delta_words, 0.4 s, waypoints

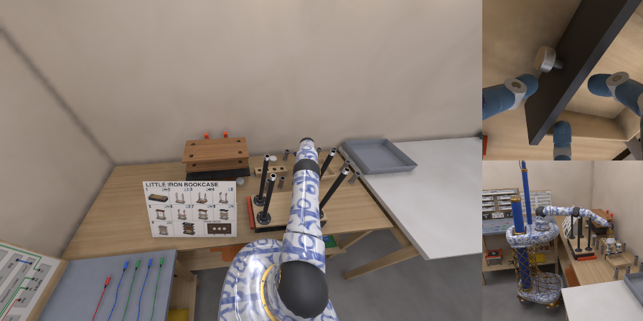R 434 791 676, 33 94 5, 93 -33 17, 51, tips 0 -33 147, 29 17 146, -29 16 147. Base. Head -6 46. Camera 1609, 0 72 70, 100 0 0

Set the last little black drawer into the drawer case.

R right 2 down 10 ccw 1 close 1t500500500i500500500m500500500 B500500500
